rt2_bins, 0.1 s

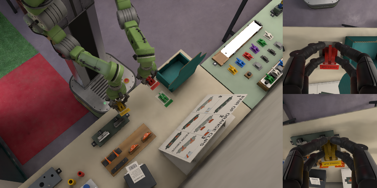R 425 -210 140, 10 -12 -99, 28 96 -9, 5, tips 18 -12 143, 18 9 142, -18 18 146, -18 -18 146. L 448 -4 132, 0 9 -100, 11 99 9, 18, tips 19 17 146, 18 -17 146, -18 -18 147, -18 18 147. Base. Camera 805 -489 1364, -24 29 -93, 76 65 1

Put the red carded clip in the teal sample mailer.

0 128 128 128 128 128 128 255 128 131 127 128 123 126 128 123 126 128 133 126 128 128 128 128 128 128 218 128 128 128 128 128 128 128 128 128 128 128 128 128 128 128
